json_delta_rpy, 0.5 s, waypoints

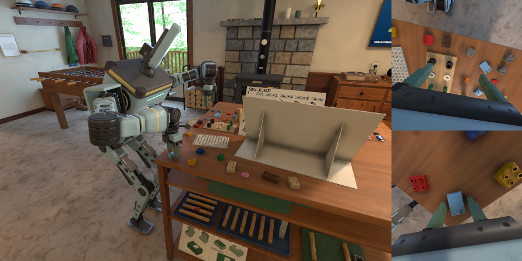R 389 -193 16, 0 0 -100, 88 -47 0, 50. L 397 290 146, -1 1 -100, 1 100 1, 110. Base. Camera 837 -909 540, -37 82 -43, 91 41 0

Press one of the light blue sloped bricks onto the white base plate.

{"right": {"position": {"x": -0.2, "y": -0.1, "z": 0.2}, "rotation": {"roll": 0.7, "pitch": -0.2, "yaw": 0.3}, "grip": 0.10}, "left": {"position": {"x": 0.0, "y": 0.7, "z": -0.4}, "rotation": {"roll": -0.5, "pitch": 0.0, "yaw": 0.0}}, "base": {"forward": -0.6, "left": 0.1, "turn_left": 0.0}}
